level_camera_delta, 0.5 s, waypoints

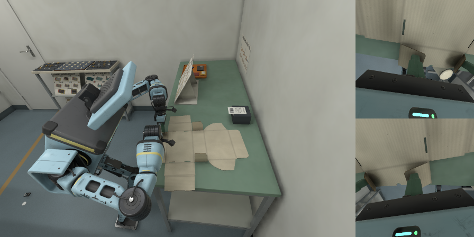R -161 748 601, 1 98 20, -1 20 -98, 0. L -157 749 781, 0 98 -21, -2 -21 -98, 0. Base. Camera 802, -5 64 76, 100 8 0

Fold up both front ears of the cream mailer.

R500534516504500500501 L499533483496500500501 B500500500
